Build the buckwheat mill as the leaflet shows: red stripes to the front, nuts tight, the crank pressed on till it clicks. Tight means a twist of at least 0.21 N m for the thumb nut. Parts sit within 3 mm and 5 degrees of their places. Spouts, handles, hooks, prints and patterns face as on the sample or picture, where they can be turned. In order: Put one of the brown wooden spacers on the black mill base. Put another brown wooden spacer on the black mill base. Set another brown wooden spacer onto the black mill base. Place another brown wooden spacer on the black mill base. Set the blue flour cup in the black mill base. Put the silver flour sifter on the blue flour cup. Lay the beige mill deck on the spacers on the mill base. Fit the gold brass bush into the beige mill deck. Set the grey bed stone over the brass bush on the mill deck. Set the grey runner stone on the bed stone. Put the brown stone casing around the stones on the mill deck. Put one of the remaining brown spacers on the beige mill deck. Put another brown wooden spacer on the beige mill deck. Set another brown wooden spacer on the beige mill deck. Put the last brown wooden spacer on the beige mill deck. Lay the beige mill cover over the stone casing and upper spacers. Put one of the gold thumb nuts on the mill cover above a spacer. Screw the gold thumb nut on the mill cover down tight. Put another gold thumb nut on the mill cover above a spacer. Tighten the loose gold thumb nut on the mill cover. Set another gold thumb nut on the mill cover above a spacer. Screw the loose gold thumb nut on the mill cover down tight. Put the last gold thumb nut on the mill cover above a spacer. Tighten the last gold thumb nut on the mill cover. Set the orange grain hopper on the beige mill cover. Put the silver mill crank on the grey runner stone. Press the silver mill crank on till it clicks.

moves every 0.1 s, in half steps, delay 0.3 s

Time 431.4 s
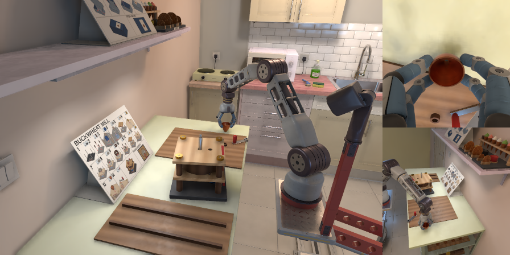C525 R556675628500600499600500506041t518472647i518529647m482529647r482473647e594571551

R500498500i500483495
R500486500
R500468500
R499442494500496500500
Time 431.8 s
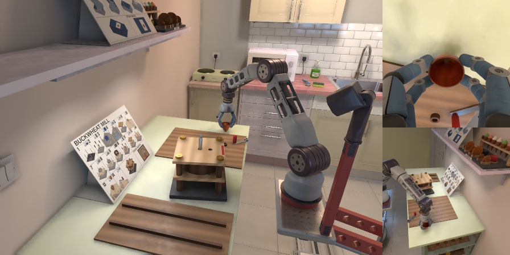C525 R556675628500600499600500506039t519473647i518527646m482528646r482474646e594571551

R497422484500492500500
R489410459500488500500
R481412432500484500500
R476426405500480500500
